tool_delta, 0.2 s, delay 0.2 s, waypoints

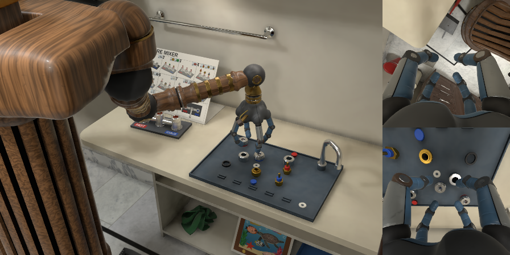R 179 965 1379, 0 100 0, -22 0 98, 83, tips 0 -56 179, 45 0 179, 0 46 179, -45 0 179. L -534 791 1472, 0 100 0, 77 0 -63, 60, tips 0 40 179, 39 0 179, 0 -40 179, -40 0 179. Base. Camera 1067, -3 54 84, 100 6 0

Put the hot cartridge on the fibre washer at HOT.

R466456502500500492478t500513500i491500500m500491500r509500500 L500500500500500500499i500500500m500500500r500500500 B500500500
